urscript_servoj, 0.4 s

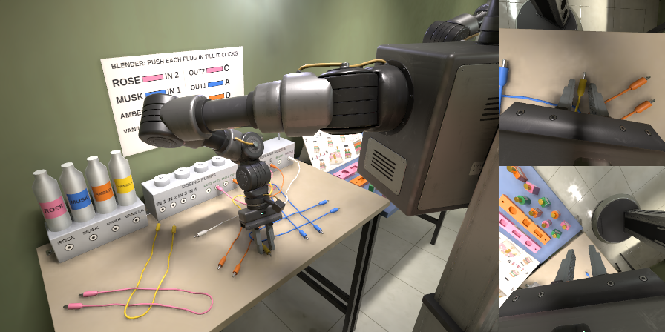R joints 116 25 -106 138 -70 12 -70, 374 -169 248, 0 0 -100, -100 -2 0, 26. L joints 74 64 -117 130 -66 -12 -13, 216 364 15, -33 -9 -94, -26 96 0, 26. Torso joints 792. Camera -393 519 590, 88 -16 -45, -19 -98 -2
servoj([2.0192, 0.4436, -1.8481, 2.4020, -1.2200, 0.2174, -1.2256]) # right
rq_move(194) # right
servoj([1.2887, 1.1145, -2.0413, 2.2752, -1.1452, -0.2085, -0.2245]) # left
rq_move(196) # left
set_torso([0.792])

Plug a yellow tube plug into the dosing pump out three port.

servoj([1.2883, 1.1150, -2.0410, 2.2737, -1.1448, -0.2078, -0.2264]) # left
rq_move(255) # left
